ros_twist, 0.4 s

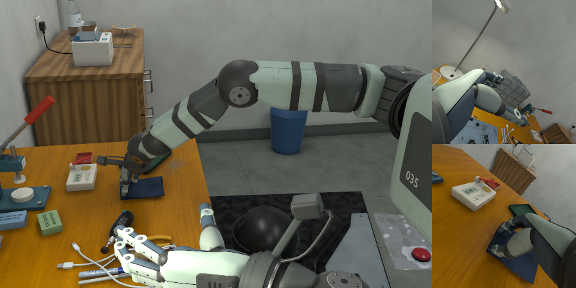R 618 -494 20, 28 -4 -96, -2 -100 3, 28, tips 12 19 105, 20 59 105, 5 59 105, -8 34 56. L 523 111 334, 32 -95 3, -95 -32 4, 81, tips 13 10 103, 18 -89 104, 3 -89 105, -11 -90 102. Camera 527 520 628, -13 -89 -44, -99 14 0

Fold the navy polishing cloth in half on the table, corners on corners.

right_twist: {linear: {x: 0.006, y: -0.003, z: -0.002}, angular: {x: 0.00, y: 0.00, z: 0.00}}
right_gripper: {position: 0.028}
right_thumb: {thumb_x: 0.000, thumb_y: 0.000, thumb_z: 0.000}
right_index: {index_x: 0.000, index_y: 0.000, index_z: 0.000}
right_middle: {middle_x: 0.003, middle_y: 0.000, middle_z: 0.001}
right_ring: {ring_x: 0.000, ring_y: 0.000, ring_z: 0.000}
left_twist: {linear: {x: 0.000, y: 0.000, z: 0.000}, angular: {x: 0.00, y: 0.00, z: 0.00}}
left_gripper: {position: 0.081}
left_thumb: {thumb_x: 0.000, thumb_y: 0.000, thumb_z: 0.000}
left_index: {index_x: 0.000, index_y: 0.000, index_z: 0.000}
left_middle: {middle_x: 0.000, middle_y: 0.000, middle_z: 0.000}
left_ring: {ring_x: 0.000, ring_y: 0.000, ring_z: 0.000}
